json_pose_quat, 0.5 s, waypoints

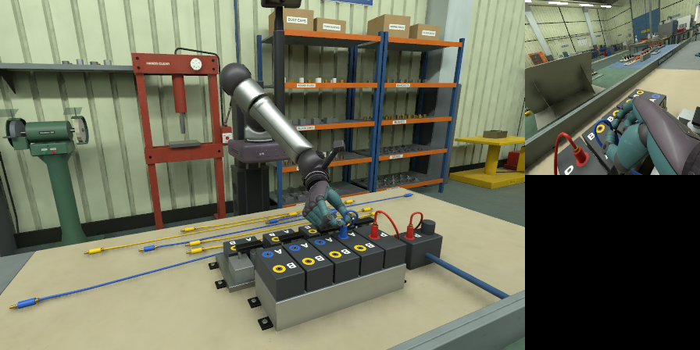R 750 -74 948, 74 26 -61, 43 -89 14, 0, tips 21 36 105, 19 55 106, 6 45 64, -10 43 57, -22 42 51. Base. Camera 1193 -436 1212, -90 35 -25, 37 93 -3
{"arm": {"position": [0.750, -0.074, 0.948], "rotation": [0.036, -0.869, -0.228, -0.437], "gripper": 0.000, "thumb": [0.021, 0.036, 0.105], "index": [0.019, 0.055, 0.106], "middle": [0.006, 0.045, 0.064], "ring": [-0.010, 0.043, 0.057], "little": [-0.022, 0.042, 0.051]}, "base": [0.000, 0.000, 0.000]}

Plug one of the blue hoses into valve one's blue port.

{"arm": {"position": [0.749, -0.074, 0.955], "rotation": [0.041, -0.872, -0.227, -0.432], "gripper": 0.013, "thumb": [0.016, 0.027, 0.107], "index": [0.018, 0.065, 0.108], "middle": [0.006, 0.043, 0.072], "ring": [-0.010, 0.040, 0.066], "little": [-0.021, 0.039, 0.059]}}
